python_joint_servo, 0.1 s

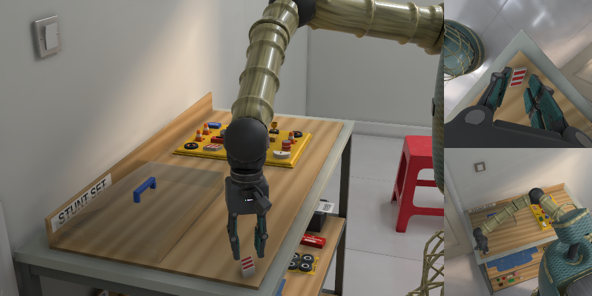R joints 105 -16 68 84 -72 -66 -19, 555 402 872, 0 1 -100, 92 39 0, 36. Torso joints 629. Camera 296 1398 1512, 27 -88 -38, -96 -28 -3
arm.servo_j([1.825, -0.281, 1.184, 1.469, -1.258, -1.149, -0.335])
arm.gripper.move(0.036)
torso.move(0.629)

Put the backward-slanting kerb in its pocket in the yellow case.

arm.servo_j([1.809, -0.290, 1.158, 1.464, -1.268, -1.125, -0.332])
